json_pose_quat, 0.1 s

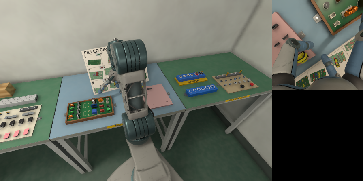R 554 -160 842, 0 1 -100, 97 -24 0, 35, tips 0 -27 158, 124 0 138, 0 27 158, -124 0 138. Base. Head -37 45. Camera 5 114 1436, 56 -42 -71, -60 -80 0
{"arm": {"position": [0.554, -0.160, 0.842], "rotation": [0.003, -0.787, -0.617, -0.005], "gripper": 0.035, "thumb": [0.000, -0.027, 0.158], "index": [0.124, 0.000, 0.138], "middle": [0.000, 0.027, 0.158], "ring": [-0.124, 0.000, 0.138]}, "base": [0.000, 0.000, 0.000], "head": [-0.644, 0.793]}

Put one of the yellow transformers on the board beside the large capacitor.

{"arm": {"position": [0.543, -0.202, 0.842], "rotation": [0.002, -0.831, -0.556, -0.005], "index": [0.123, 0.000, 0.138], "ring": [-0.123, 0.000, 0.138]}, "head": [-0.642, 0.793]}
